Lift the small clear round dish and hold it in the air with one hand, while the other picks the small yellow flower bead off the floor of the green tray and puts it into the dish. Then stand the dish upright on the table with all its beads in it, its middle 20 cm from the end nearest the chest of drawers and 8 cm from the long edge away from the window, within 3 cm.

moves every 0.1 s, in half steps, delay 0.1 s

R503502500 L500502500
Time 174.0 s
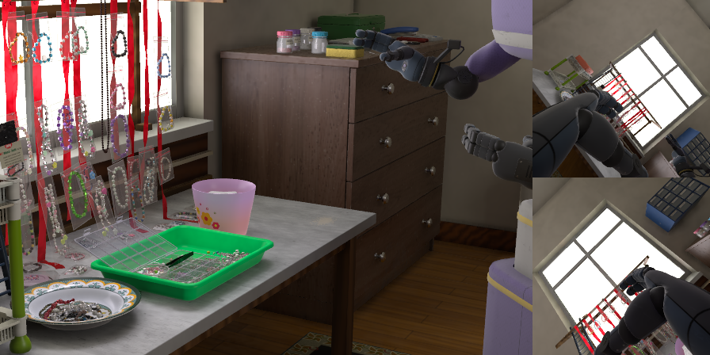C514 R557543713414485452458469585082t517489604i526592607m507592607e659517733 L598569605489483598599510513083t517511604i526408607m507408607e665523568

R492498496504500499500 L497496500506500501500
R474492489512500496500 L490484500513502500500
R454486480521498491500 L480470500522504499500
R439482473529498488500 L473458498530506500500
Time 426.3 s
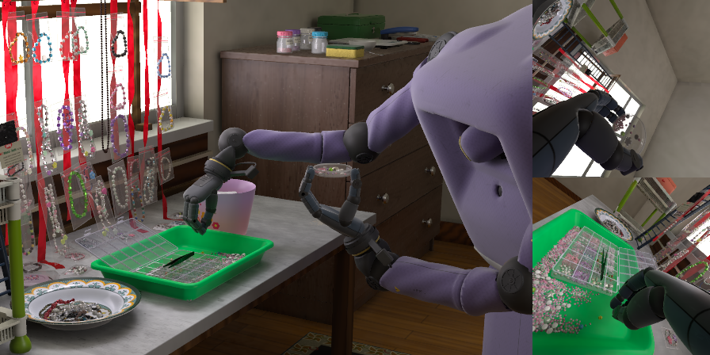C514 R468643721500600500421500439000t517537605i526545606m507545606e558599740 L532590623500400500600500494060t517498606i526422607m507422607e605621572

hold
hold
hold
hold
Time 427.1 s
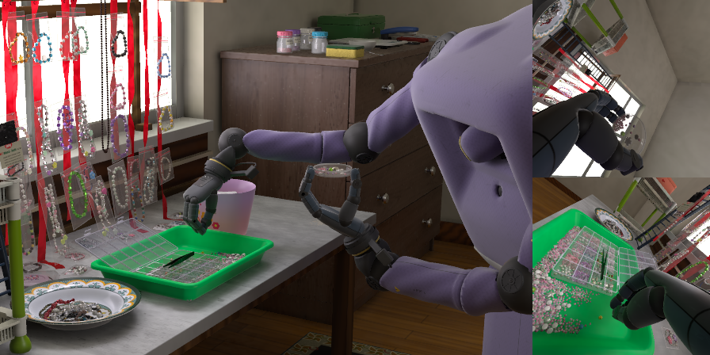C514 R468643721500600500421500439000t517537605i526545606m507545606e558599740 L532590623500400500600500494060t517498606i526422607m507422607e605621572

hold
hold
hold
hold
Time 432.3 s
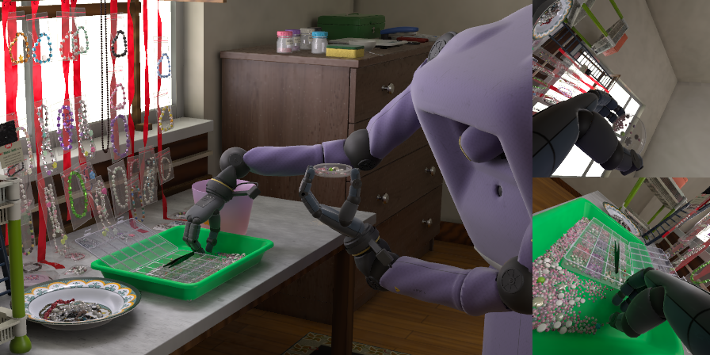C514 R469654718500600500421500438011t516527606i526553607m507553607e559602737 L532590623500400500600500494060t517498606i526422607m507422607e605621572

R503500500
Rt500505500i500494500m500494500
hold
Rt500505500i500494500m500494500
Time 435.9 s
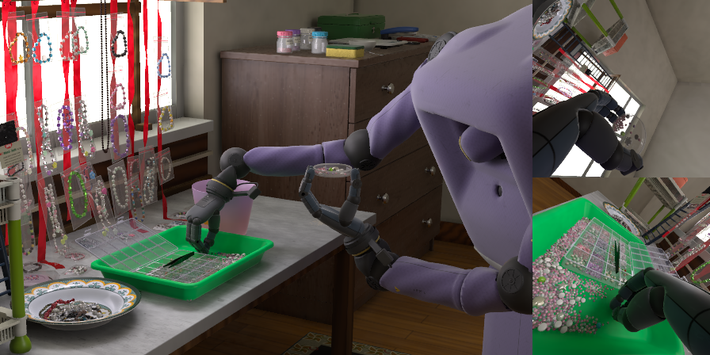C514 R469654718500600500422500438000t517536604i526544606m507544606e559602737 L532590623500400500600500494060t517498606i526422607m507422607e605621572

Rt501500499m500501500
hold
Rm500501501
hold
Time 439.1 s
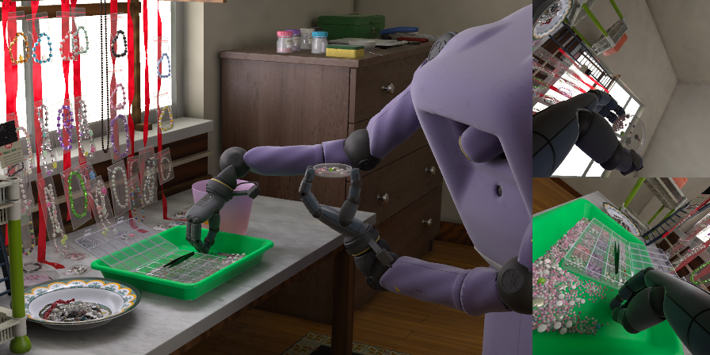C514 R469654718500600500422500438000t517535604i526544606m507544606e559602737 L532590623500400500600500494060t517498606i526422607m507422607e605621572

R503494500
R502496499
hold
hold
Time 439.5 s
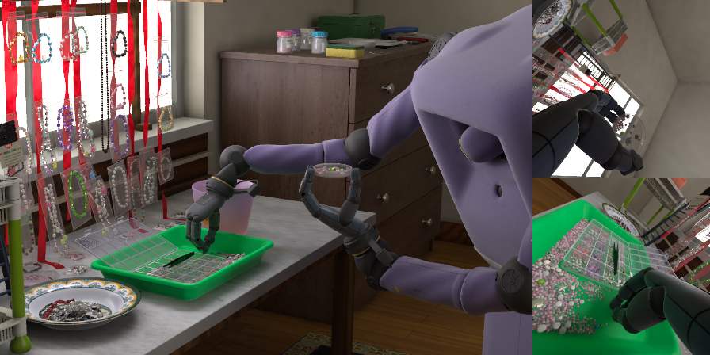C514 R469653718500600500422500438000t517535604i526544606m507544606e559602737 L532590623500400500600500494060t517498606i526422607m507422607e605621572

hold
hold
hold
hold
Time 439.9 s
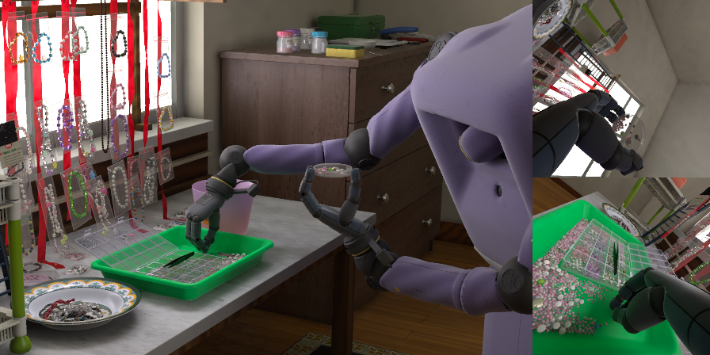C514 R469653718500600500422500438000t517535604i526544606m507544606e559602737 L532590623500400500600500494060t517498606i526422607m507422607e605621572

hold
hold
hold
hold
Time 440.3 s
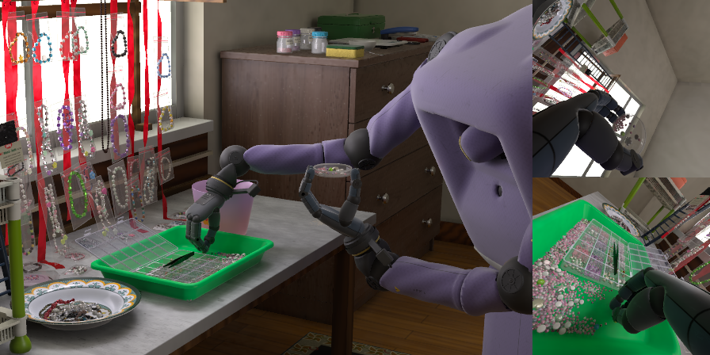C514 R469653718500600500422500438000t517535604i526544606m507544606e559602737 L532590623500400500600500494060t517498606i526422607m507422607e605621572

hold
hold
hold
Rt501502500
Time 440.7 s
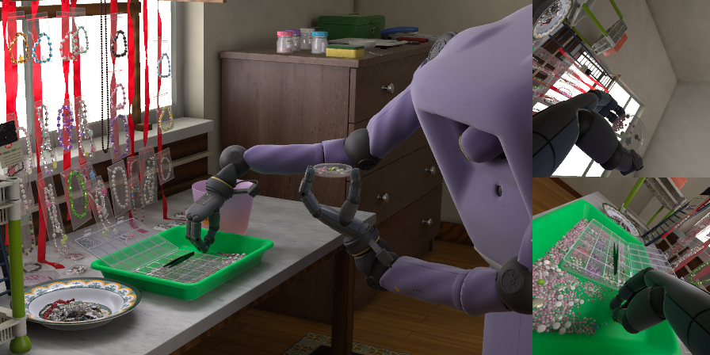C514 R469653718500600500422500438000t517535604i526544606m507544606e559602737 L532590623500400500600500494060t517498606i526422607m507422607e605621572

hold
Ri500499500
hold
hold
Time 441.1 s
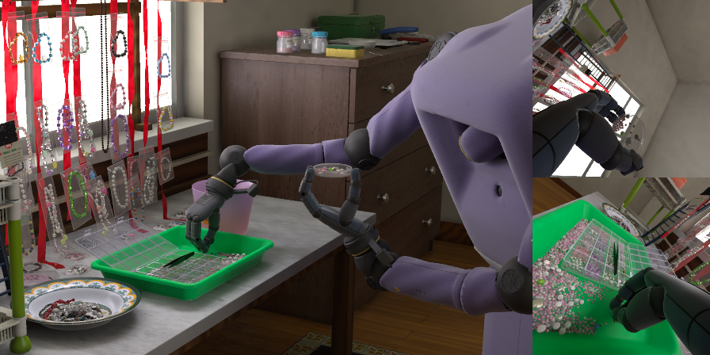C514 R469653718500600500422500438000t517536604i526544607m507544607e559602737 L532590623500400500600500494060t517498606i526422607m507422607e605621572

hold
hold
hold
hold
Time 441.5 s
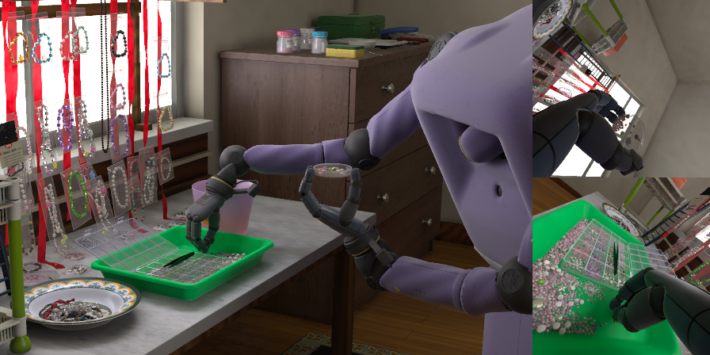C514 R469653718500600500422500438000t517536604i526544607m507544607e559602737 L532590623500400500600500494060t517498606i526422607m507422607e605621572

R503488500500502500500
R501476502500504500500
R500472503501512502500
R498474504500518500500
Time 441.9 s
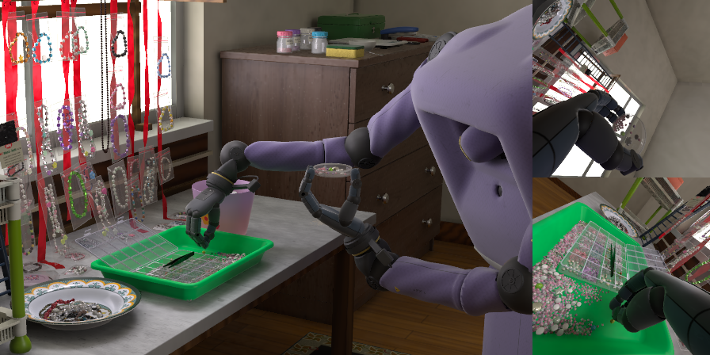C514 R469650719500600500420500440000t517536604i526544607m507544607e559601738 L532590623500400500600500494060t517498606i526422607m507422607e605621572

R498474507500520500500
R498476507500520500500t500501499
R499480506500516500500
R500486503500510500500i500500499
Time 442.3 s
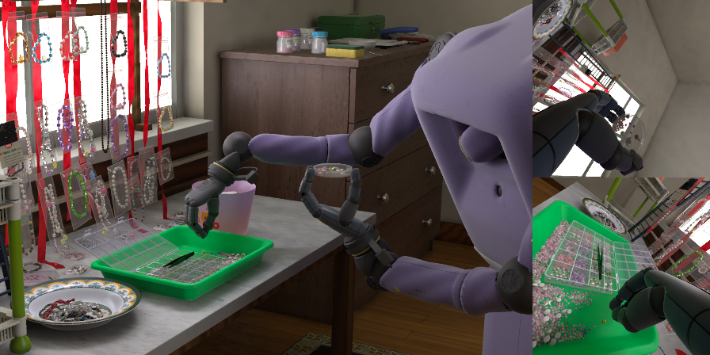C514 R468644720500600500412500452000t517536604i526544607m507544607e561601740 L532590623500400500600500494060t517498606i526422607m507422607e605621572

R500494500500506500500t501501500m500499499
hold
hold
hold
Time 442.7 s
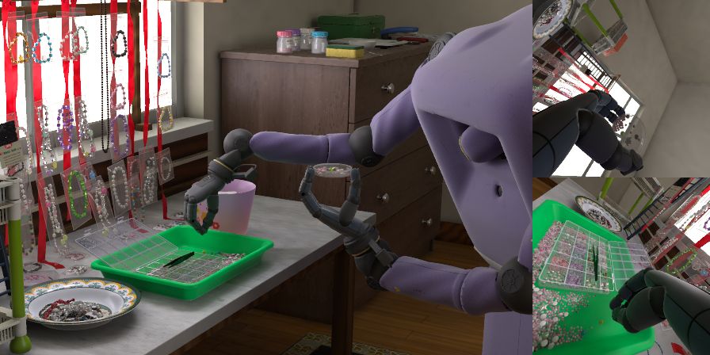C514 R468643720500600500410500456000t517535604i526544606m507544606e561601741 L532590623500400500600500494060t517498606i526422607m507422607e605621572

hold
hold
hold
hold
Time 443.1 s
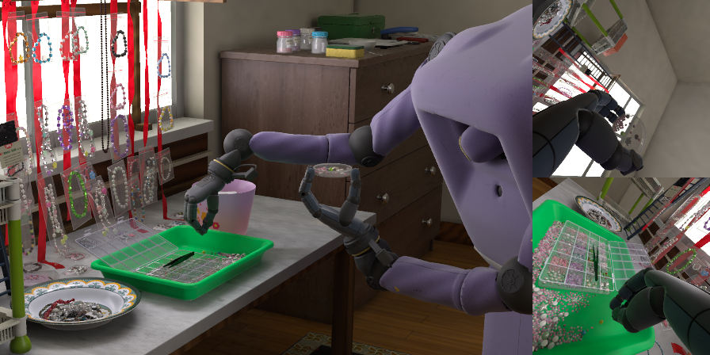C514 R468643720500600500410500456000t517536604i526544606m507544606e561601741 L532590623500400500600500494060t517498606i526422607m507422607e605621572

hold
hold
R503498500
hold
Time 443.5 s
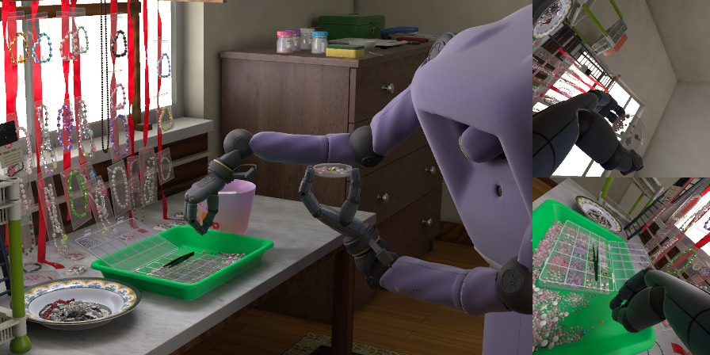C514 R468643720500600500410500456000t517536604i526544606m507544606e561601741 L532590623500400500600500494060t517498606i526422607m507422607e605621572

hold
hold
hold
hold
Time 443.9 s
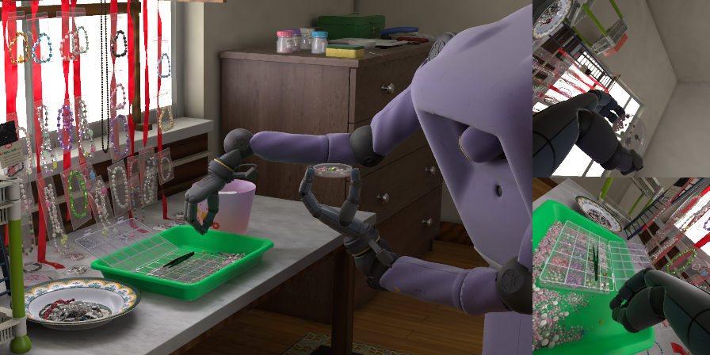C514 R468643720500600500410500456000t517536604i526544606m507544606e562601741 L532590623500400500600500494060t517498606i526422607m507422607e605621572

hold
hold
hold
hold
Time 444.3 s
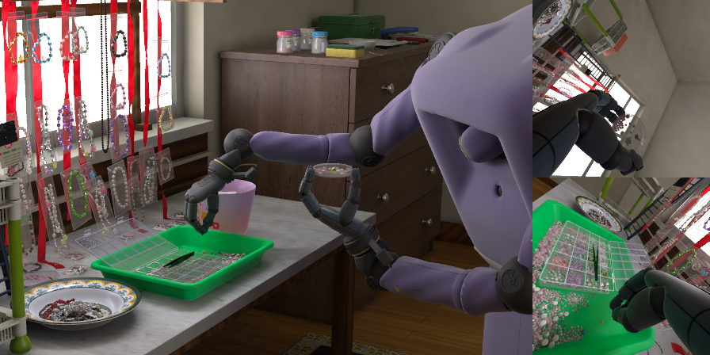C514 R468643720500600500410500456000t517536604i526544606m507544606e562601741 L532590623500400500600500494060t517498606i526422607m507422607e605621572

R502500499
hold
hold
hold
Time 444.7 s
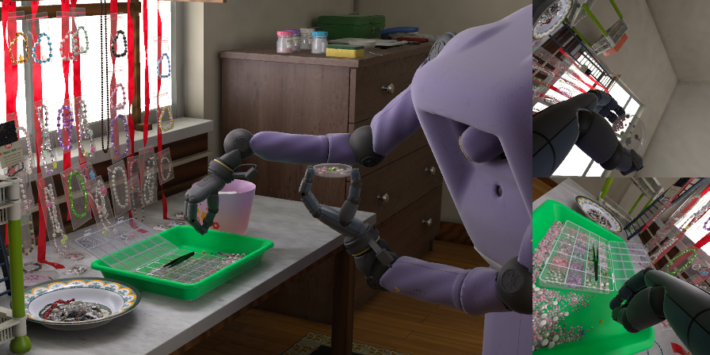C514 R468643720500600500410500456000t517536604i526544606m507544606e562601741 L532590623500400500600500494060t517498606i526422607m507422607e605621572

hold
hold
hold
hold
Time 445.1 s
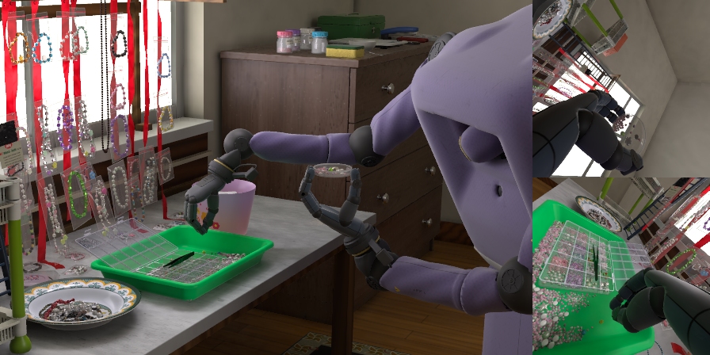C514 R468643720500600500410500456000t517536604i526544606m507544606e562601741 L532590623500400500600500494060t517498606i526422607m507422607e605621572

hold
hold
hold
hold
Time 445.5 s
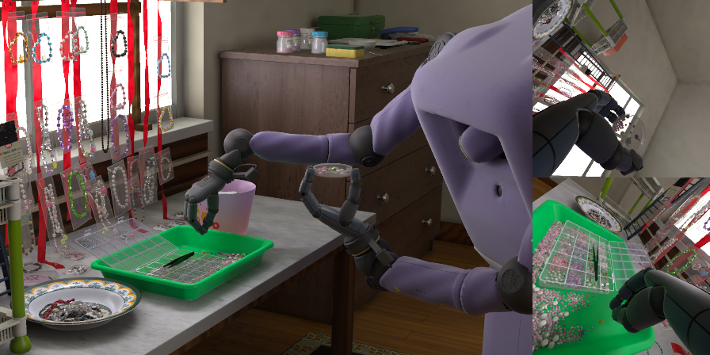C514 R468643720500600500410500456000t517536604i526544606m507544606e562601741 L532590623500400500600500494060t517498606i526422607m507422607e605621572

hold
hold
hold
hold
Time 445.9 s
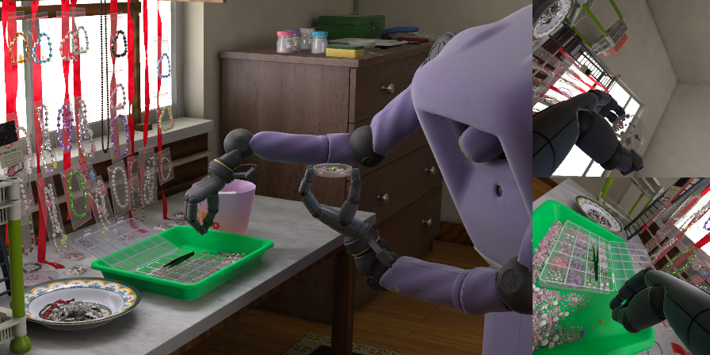C514 R468643720500600500410500456000t517536604i526544606m507544606e562601741 L532590623500400500600500494060t517498606i526422607m507422607e605621572

hold
hold
hold
hold
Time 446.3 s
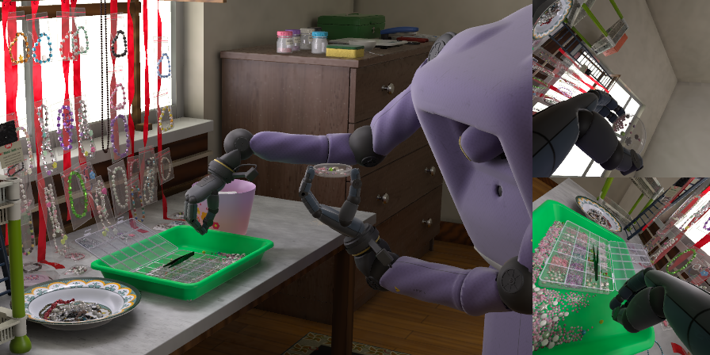C514 R468643720500600500410500456000t517536604i526544606m507544606e562601741 L532590623500400500600500494060t517498606i526422607m507422607e605621572

hold
hold
hold
hold
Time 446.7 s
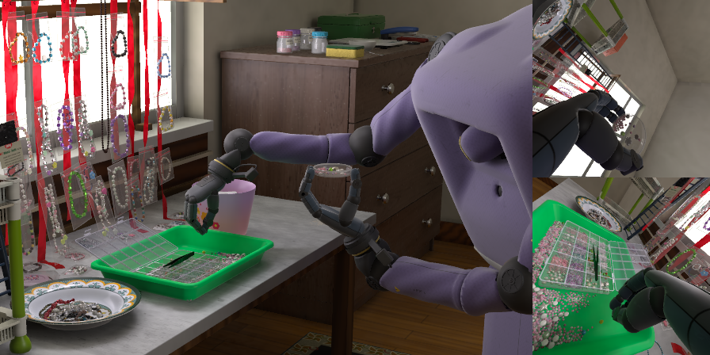C514 R468643720500600500410500456000t517536604i526544606m507544606e562601741 L532590623500400500600500494060t517498606i526422607m507422607e605621572

hold
hold
hold
hold
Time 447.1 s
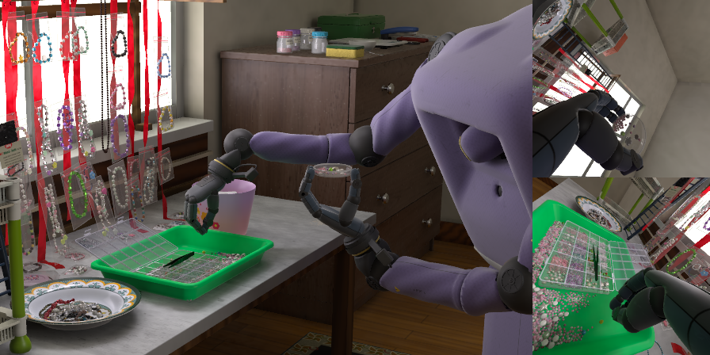C514 R468643720500600500410500456000t517536604i526544606m507544606e562601741 L532590623500400500600500494060t517498606i526422607m507422607e605621572

hold
hold
hold
Rt500501500
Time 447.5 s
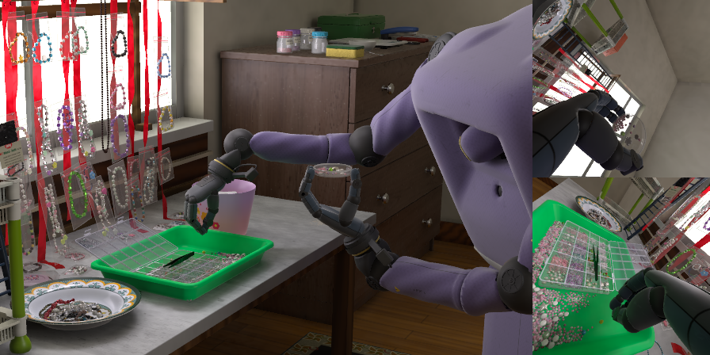C514 R468643720500600500410500456000t517536604i526544606m507544606e562601741 L532590623500400500600500494060t517498606i526422607m507422607e605621572

hold
hold
hold
hold
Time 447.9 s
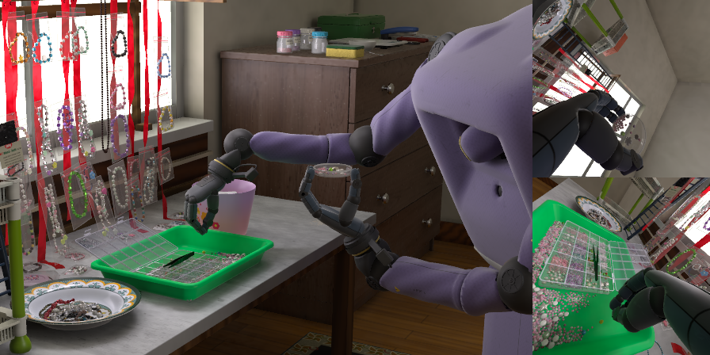C514 R468643720500600500410500456000t517536604i526544606m507544606e562601741 L532590623500400500600500494060t517498606i526422607m507422607e605621572

hold
hold
hold
hold
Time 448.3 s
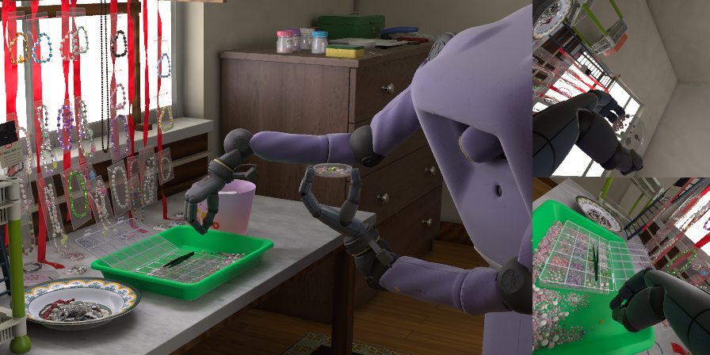C514 R468643720500600500410500456000t517536604i526544606m507544606e562601741 L532590623500400500600500494060t517498606i526422607m507422607e605621572

hold
hold
hold
hold
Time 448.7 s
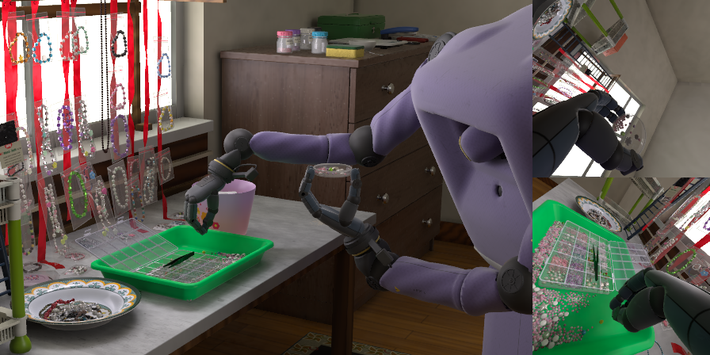C514 R468643720500600500410500456000t517536604i526544606m507544606e562601741 L532590623500400500600500494060t517498606i526422607m507422607e605621572

hold
hold
hold
hold
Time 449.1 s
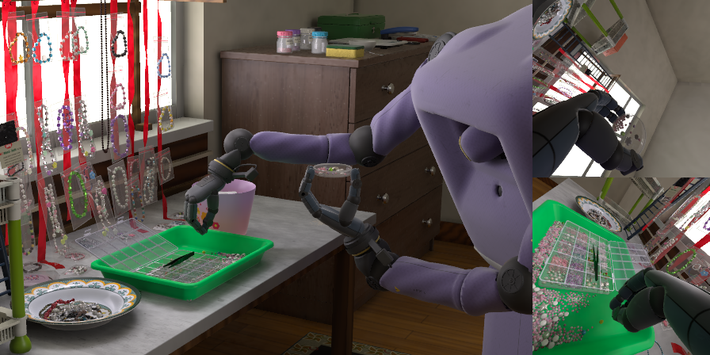C514 R468643720500600500410500456000t517536604i526544606m507544606e562601741 L532590623500400500600500494060t517498606i526422607m507422607e605621572

hold
hold
hold
hold
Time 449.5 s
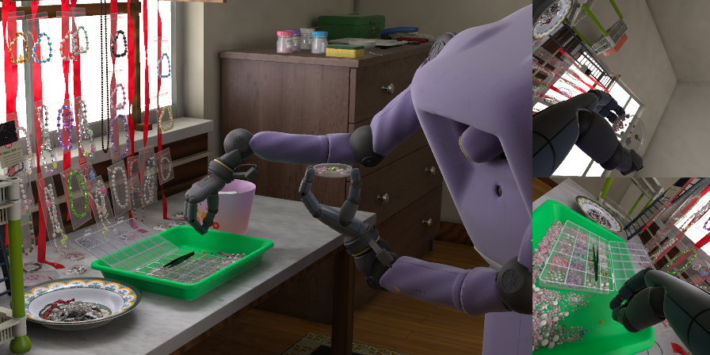C514 R468643720500600500410500456000t517536604i526544606m507544606e562601741 L532590623500400500600500494060t517498606i526422607m507422607e605621572

hold
hold
hold
hold
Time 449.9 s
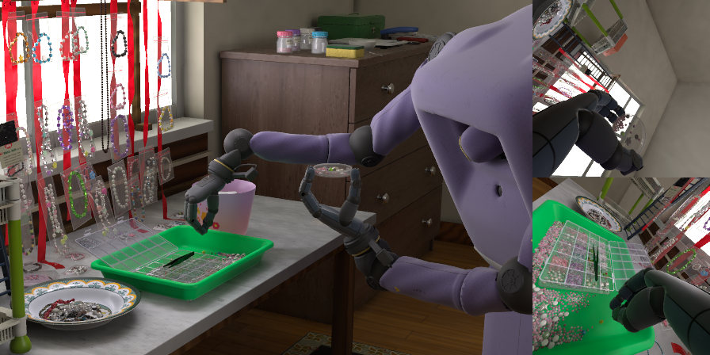C514 R468643720500600500410500456000t517536604i526544606m507544606e562601741 L532590623500400500600500494060t517498606i526422607m507422607e605621572

hold
hold
hold
hold
